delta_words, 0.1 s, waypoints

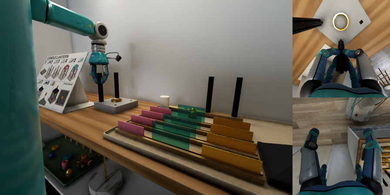R 369 -66 -113, 0 100 0, -15 0 99, 126, tips 0 -73 123, 72 0 123, 0 72 123, -72 0 123. L -215 55 611, -2 100 -2, 81 0 -59, 14, tips 0 14 123, 14 0 122, 0 -14 123, -14 0 123. Base. Head 51 12. Camera 985, 0 21 98, 100 0 0

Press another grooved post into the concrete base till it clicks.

R right 1 down 1 tipaway 0 L right 5 up 69 near 3 tipaway 0 open 21t500510500i510500500m500489499r489500499 B500500500 E499500
